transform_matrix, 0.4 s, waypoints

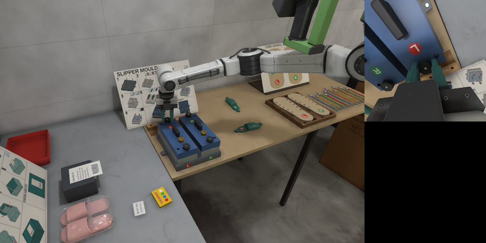R 801 472 83, 0 0 -100, 30 96 0, 29. Base. Camera -56 762 717, 75 -32 -58, -39 -92 1
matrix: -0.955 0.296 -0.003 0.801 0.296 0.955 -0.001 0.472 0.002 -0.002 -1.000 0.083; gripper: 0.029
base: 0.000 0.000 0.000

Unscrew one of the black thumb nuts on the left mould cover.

matrix: -0.794 -0.608 -0.001 0.802 -0.608 0.794 -0.003 0.472 0.003 -0.002 -1.000 0.084; gripper: 0.020
